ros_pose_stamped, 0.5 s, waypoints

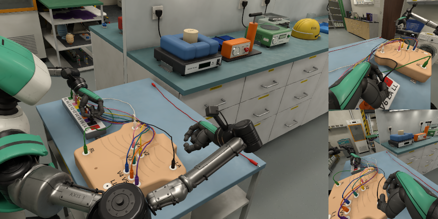R 528 -323 1000, -52 45 -73, 65 76 0, 5, tips 18 33 106, 18 61 108, 6 44 74, -10 40 66, -21 39 59. L 393 87 897, -38 -56 -73, -82 58 -2, 0, tips 20 -37 104, 19 -56 105, 6 -44 73, -10 -40 65, -21 -39 58. Base. Camera 95 -792 1523, 51 68 -53, 82 -57 5
right_pose: {position: {x: 0.5278, y: -0.3235, z: 1.0000}, orientation: {x: -0.319, y: -0.873, z: -0.129, w: 0.346}}
right_gripper: {position: 0.0051}
right_thumb: {thumb_x: 0.0176, thumb_y: 0.0326, thumb_z: 0.1061}
right_index: {index_x: 0.0182, index_y: 0.0614, index_z: 0.1077}
right_middle: {middle_x: 0.0063, middle_y: 0.0439, middle_z: 0.0739}
right_ring: {ring_x: -0.0099, ring_y: 0.0404, ring_z: 0.0658}
right_little: {little_x: -0.0212, little_y: 0.0389, little_z: 0.0594}
left_pose: {position: {x: 0.3933, y: 0.0871, z: 0.8966}, orientation: {x: 0.424, y: -0.829, z: 0.177, w: 0.318}}
left_gripper: {position: 0.0000}
left_thumb: {thumb_x: 0.0202, thumb_y: -0.0367, thumb_z: 0.1040}
left_index: {index_x: 0.0192, index_y: -0.0562, index_z: 0.1051}
left_middle: {middle_x: 0.0064, middle_y: -0.0439, middle_z: 0.0728}
left_ring: {ring_x: -0.0097, ring_y: -0.0403, ring_z: 0.0647}
left_little: {little_x: -0.0210, little_y: -0.0393, little_z: 0.0582}
base: {forward: 0.0000, left: 0.0000, turn_left: 0.000}

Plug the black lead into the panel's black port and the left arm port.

right_pose: {position: {x: 0.5300, y: -0.3230, z: 0.9995}, orientation: {x: -0.320, y: -0.872, z: -0.128, w: 0.347}}
right_gripper: {position: 0.0047}
right_thumb: {thumb_x: 0.0175, thumb_y: 0.0324, thumb_z: 0.1062}
right_index: {index_x: 0.0179, index_y: 0.0607, index_z: 0.1069}
right_middle: {middle_x: 0.0063, middle_y: 0.0435, middle_z: 0.0737}
right_ring: {ring_x: -0.0100, ring_y: 0.0404, ring_z: 0.0653}
right_little: {little_x: -0.0210, little_y: 0.0387, little_z: 0.0589}
left_pose: {position: {x: 0.3935, y: 0.0882, z: 0.8929}, orientation: {x: 0.426, y: -0.828, z: 0.172, w: 0.321}}
left_thumb: {thumb_x: 0.0187, thumb_y: -0.0454, thumb_z: 0.1006}
left_index: {index_x: 0.0201, index_y: -0.0497, index_z: 0.1027}
left_middle: {middle_x: 0.0064, middle_y: -0.0435, middle_z: 0.0703}
left_ring: {ring_x: -0.0100, ring_y: -0.0401, ring_z: 0.0624}
left_little: {little_x: -0.0206, little_y: -0.0399, little_z: 0.0563}
base: {forward: 0.0000, left: 0.0001, turn_left: 0.000}
